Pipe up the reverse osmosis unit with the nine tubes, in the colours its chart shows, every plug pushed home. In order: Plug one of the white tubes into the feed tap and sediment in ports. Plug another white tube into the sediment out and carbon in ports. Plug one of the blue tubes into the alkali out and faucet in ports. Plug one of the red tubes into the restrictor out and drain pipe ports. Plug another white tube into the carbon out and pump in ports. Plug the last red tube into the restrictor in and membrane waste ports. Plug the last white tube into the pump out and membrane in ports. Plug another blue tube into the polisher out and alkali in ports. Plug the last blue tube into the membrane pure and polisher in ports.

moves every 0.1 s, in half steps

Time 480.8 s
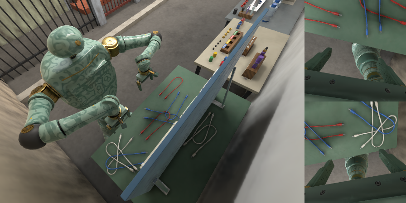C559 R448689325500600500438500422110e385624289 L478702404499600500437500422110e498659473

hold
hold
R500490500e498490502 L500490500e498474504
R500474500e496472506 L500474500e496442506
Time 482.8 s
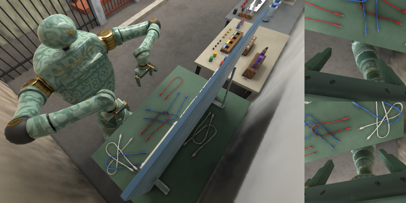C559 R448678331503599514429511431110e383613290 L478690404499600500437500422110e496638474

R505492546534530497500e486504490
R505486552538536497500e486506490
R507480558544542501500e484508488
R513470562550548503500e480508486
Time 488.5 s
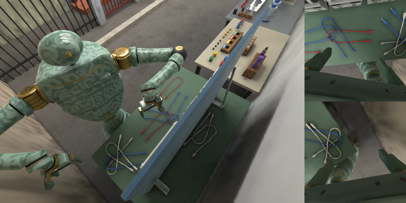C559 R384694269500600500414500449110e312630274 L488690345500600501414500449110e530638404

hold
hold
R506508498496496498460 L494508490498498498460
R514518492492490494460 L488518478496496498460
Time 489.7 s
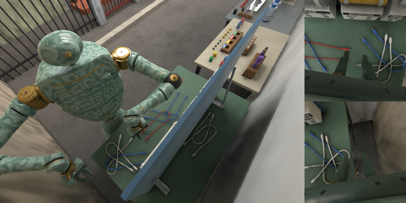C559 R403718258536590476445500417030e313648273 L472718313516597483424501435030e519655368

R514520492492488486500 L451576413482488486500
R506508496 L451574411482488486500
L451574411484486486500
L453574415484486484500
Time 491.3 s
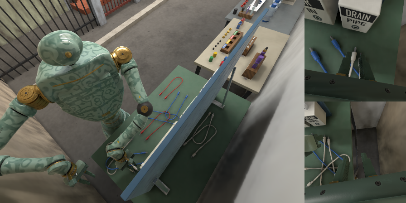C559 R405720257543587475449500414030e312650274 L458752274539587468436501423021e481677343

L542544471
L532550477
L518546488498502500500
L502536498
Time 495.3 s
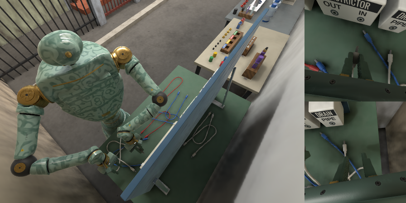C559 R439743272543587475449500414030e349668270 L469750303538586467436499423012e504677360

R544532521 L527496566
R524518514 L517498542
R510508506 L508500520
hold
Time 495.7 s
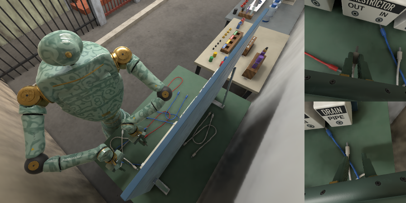C559 R445748275543587475449500414030e357672272 L474749312539587468436500423012e509676367

hold
hold
hold
hold
R508498508500504500500 L512498502
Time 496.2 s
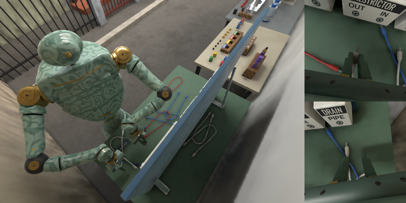C559 R445748275543587475450500414030e357672272 L474749313539587468436500423012e509676367

R516498514500508500500 L524498504
R520500520500510500500 L534498505
R522500522500512500500 L538498505
R520498520500510500500 L538498505
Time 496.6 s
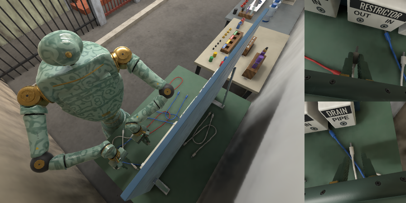C559 R449748279541587472444500417030e362675274 L480749313539587468436500423012e513674371

R516498516500508500500 L530498504
L516500502
R502500504
hold
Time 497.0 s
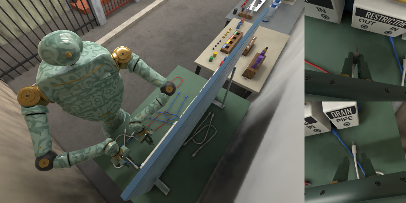C559 R452748281540587470441500420030e364676275 L484749314539587468436500423012e515673373

hold
R508504494500502500500
R520512486500504500500
R538522475500508500500
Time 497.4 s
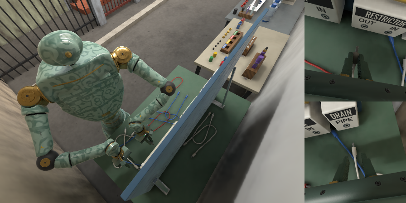C559 R454749279540587470439500420030e366677276 L484749314539587468436500423012e515673373

R549530467500510498500
R548540469500508498500
R534548477500506500500e544516529
R516544490e528514524
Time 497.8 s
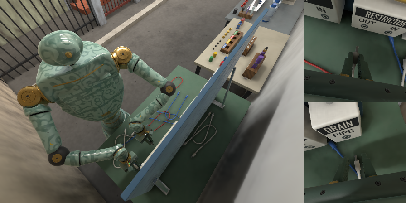C559 R463758273538587468435500424030e376680282 L484749314539587468437500423012e515673373

R502534500e510514516
R490520510e494512506
R484508514e486508498
R480502516e482506494
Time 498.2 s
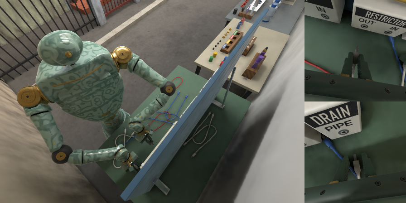C559 R462763274538587467434500424030e376683284 L484749314539587468436500423012e515673373

R480502516e482506494
R482502514e486504496
R488506512
R492506506
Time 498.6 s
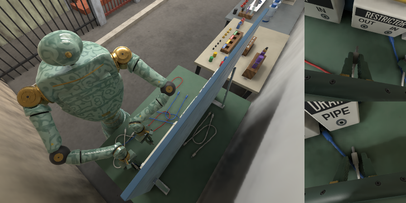C559 R459763277538586467435500424030e373684283 L484749314539587468437500423012e515673373

R494508504
R496508502
hold
R496508502500500502500
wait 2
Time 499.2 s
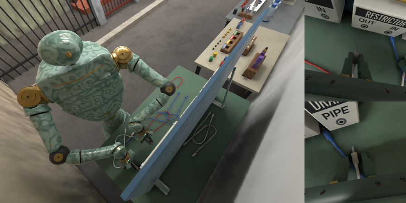C559 R458763277539586467434500425030e373684283 L484749314539587468436500423012e515673373

R496504502
R496500502500500502470
hold
hold
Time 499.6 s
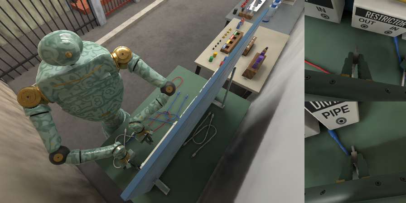C559 R458763278538586467434500425012e373684283 L484749314539587468436500423012e515673373

hold
R498498500 L500496502
R498490502 L498486504500500502500
R498476502502500502500 L498470506502500504500e512478502
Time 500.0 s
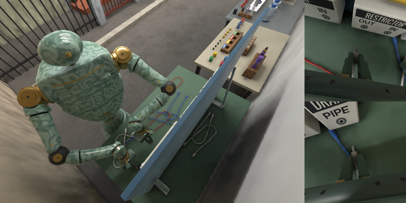C559 R458762278538586467434500425012e372684283 L484747314538587468436499423012e515673373

R500454506502500504500 L496444512506500506500e520460504
R498432510504500504500 L496418518508500510500e526448510
R496410514506500506500 L494396524510500512500e530436514
R494394520508500510500 L494384528512498514500e528426516
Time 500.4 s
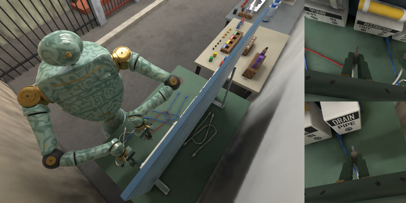C559 R457746280535589470434500425012e371677278 L483729318531591473436499423012e521662376

R494382524510500512500 L494378528512498514500e524418516
R494378526510500514500 L492376528512500514500
R492378528510500514500 L492376528514500514500
R492376528510500514500 L492378528514500514500
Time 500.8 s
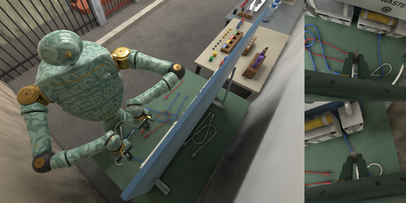C559 R456721285527593476434500425012e373663272 L482703324522596481437499423012e525645380

R492374528512500514500 L492386528512500514500
R494376530512500514500 L494400526510500514500
R494380528510500514500 L500434522510504510500
R494386526510500514500 L508474520508508506500
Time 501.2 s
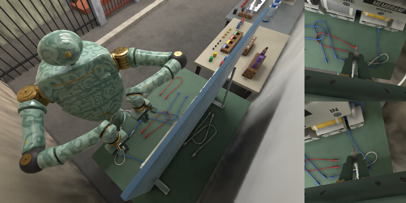C559 R455695291519597484434500425012e377644271 L482686330514598488435500424012e527631385

R492412522508502510500 L520526522504516502500
R490446518504504506500 L530566524502522502500
R486496514500510500500 L538594527500526500500
R478542508494516492500 L542604529500530498500
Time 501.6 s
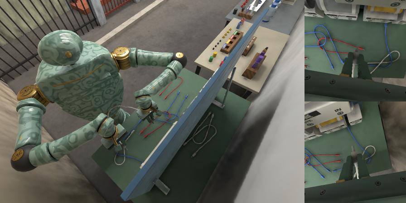C559 R452688294516598484430500429012e378633271 L488701335511599487423500436012e529641395

R470582506488524488500 L538594527500528498500
R464602507484528486500 L530576524500522498500
R464602507484526486500e494556498 L520552516498516500500
R468588507484522488500e496556500 L512530510498510500500
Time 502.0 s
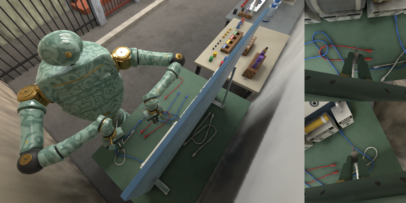C559 R445709295521593470418500443012e376643270 L494715339509598485414500448012e529650406

R478562504488516492500 L506512504
R486538502492510494500
R492518502
R496506502500502500500
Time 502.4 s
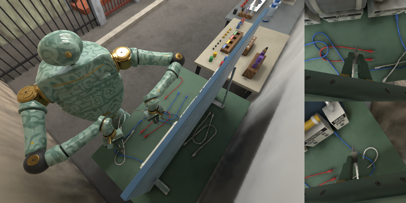C559 R443716296522590464414500449012e376649270 L495716339509598485414500449012e529651407

hold
hold
hold
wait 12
B500501500
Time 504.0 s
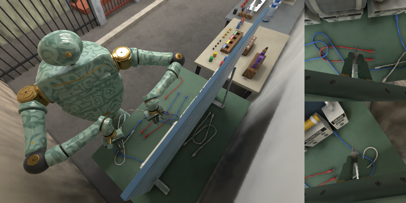C559 R443716296522591464414500449012e376649271 L495716339509598485414500449012e529651407

B499504501
B499509504
B498514507
L502500502 B496519509
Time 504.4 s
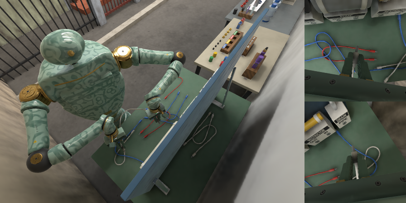C559 R446716298522591464415500448012e380649273 L498716342509598485415500448012e532651411

B495523511
B495528513
B494532515
B493536517
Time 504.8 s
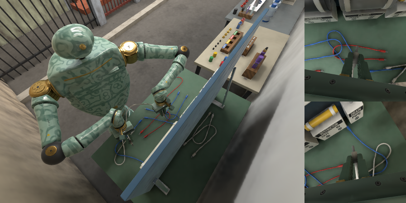C559 R458716308523591465417500445012e393649280 L508716354510598485417500445012e539651424

B492539519
B491542520
B491545521
B491547522
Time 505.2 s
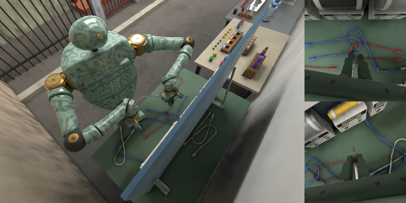C559 R476716325525591466420500440012e412649293 L523716373511598486420500440012e550651445

B490548523
B490549524
B490550524
B490550524
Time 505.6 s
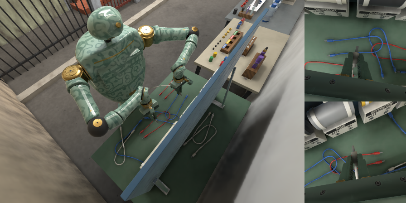C559 R495716345528591468425500434012e434649309 L539716397511598486425500434012e561651470

B490549523
B490548523
B491546522
L498498500 B491544521
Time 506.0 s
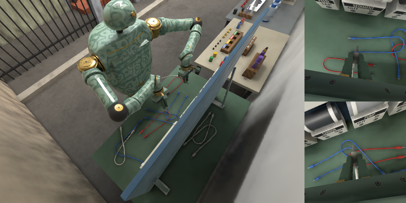C559 R513716367530591470429500429012e455649326 L553716421512598487429500429012e570651495

B492542520
B493539518
B493535516
B493531515
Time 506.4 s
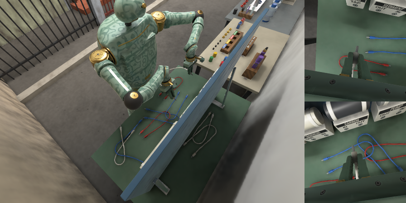C559 R527716385531591472433500426012e470649341 L563716441513598488433500426012e576651516

B495527513
B496523511
B497518509
B497513506
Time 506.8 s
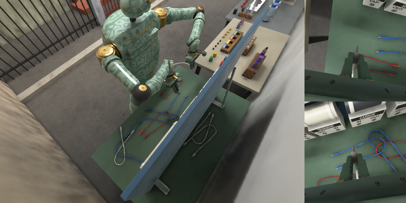C559 R534716396532591473436500423012e479649350 L569716454513598488436500423012e579651529

B498508503
hold
hold
hold
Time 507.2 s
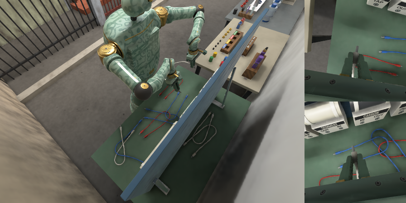C559 R535716399532591473436500423012e481649353 L570716456513598488436500423012e579651532

hold
R504510500 L504508496498500498500
R512524496498500498500 L512520490496500494500
R522544490496500494500 L524538478494500490500
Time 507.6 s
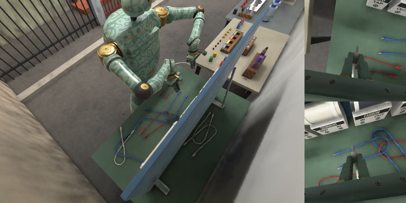C559 R536719398533590473436500423012e481651353 L571718455515598487436500423012e580652531

R530562488496500492500 L533554467490500488500
R540580483494498492500 L541570457486500484500
R546590479494498492500 L549580453484500480500
R548588479494498490500 L551582451484500478500
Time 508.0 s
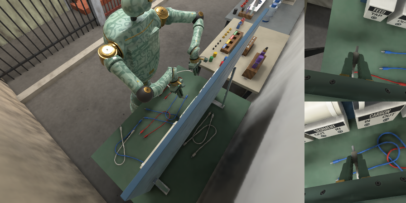C559 R544735395537588469436499423012e482663357 L580733446526594479437500423012e579661526

R546578477494500490500e504546528 L547578453484500480500
R536558481496500492500e506530524 L539566459486500482500
R528538486498498494500 L534552469488500486500
R516522492 L522534480492502490500
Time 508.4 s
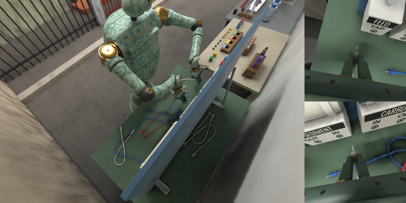C559 R552748391541585466437500423012e483671362 L589747437537588470437500422012e578670519

R508510494 L514520488494502494500
L506508494
hold
hold
hold
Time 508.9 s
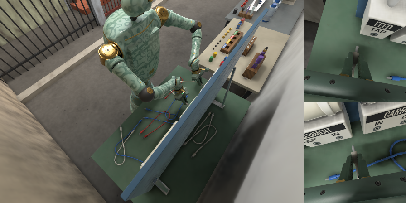C559 R553750390542584466437500422012e483672363 L590750435539586468436500423012e577672518

hold
hold
L500498502
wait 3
L500500500
hold
R508504504 L498502492
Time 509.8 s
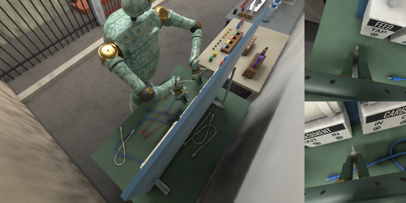C559 R553750390542584466437500422012e483672363 L591750436539586468436500423012e577672519

R520510510 L494506478
R534514513 L491510460
R544518515 L491512448500498500500
R542516509 L497510452e499512450
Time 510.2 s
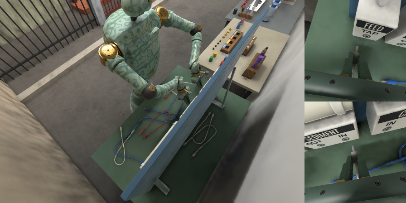C559 R560753392542584466437500423012e487674369 L589752428539586468437500423012e577675511

R532508499 L505506464e501502462
R524500490 L514500476
R520498486 L516498484
R518500486 L518498486
